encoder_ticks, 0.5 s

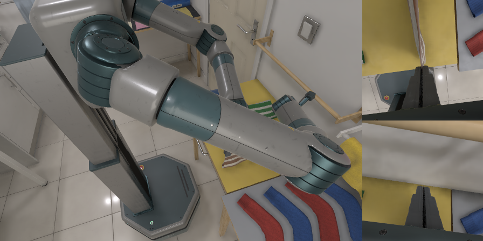R joints 64 36 -102 90 20 -53 88, 744 -228 906, 66 -1 -75, -1 -100 0, 2. L joints 61 -13 -103 86 62 -83 104, 374 -220 901, 0 1 -100, -1 -100 -1, 2. Torso joints 907. Base. Camera 132 -585 1641, 12 63 -77, 95 -30 -9
2781,2462,893,3069,2273,1448,3044,2,2746,1896,872,3028,2758,1103,3229,2,907,0,0,2048

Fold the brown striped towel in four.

2769,2411,876,3026,2258,1431,3059,1,2725,1965,858,3093,2702,1166,3241,0,906,0,0,2048
